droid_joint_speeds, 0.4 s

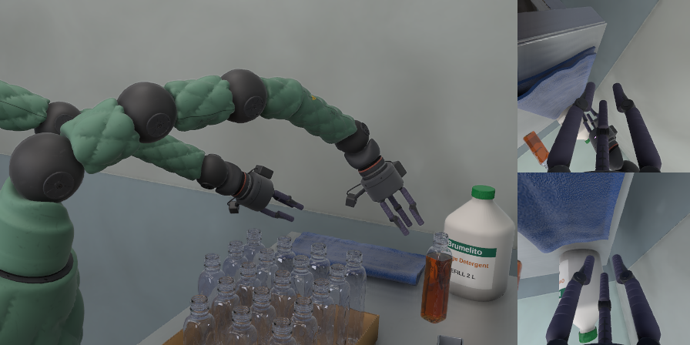R joints 36 51 11 43 -58 46 62, 603 -735 99, 10 -58 -81, 93 34 -13, 33. L joints -41 73 45 14 -76 3 41, 635 -450 90, 59 -65 -49, 81 51 30, 32. Torso joints 316. Camera -854 -816 621, 92 28 -28, 30 -95 2

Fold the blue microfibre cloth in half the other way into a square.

[-0.01, -0.03, 0.01, 0.02, 0.00, 0.01, 0.01, 0.68, 0.00, -0.06, 0.08, -0.02, 0.00, 0.00, 0.00, 0.69, 0.000]
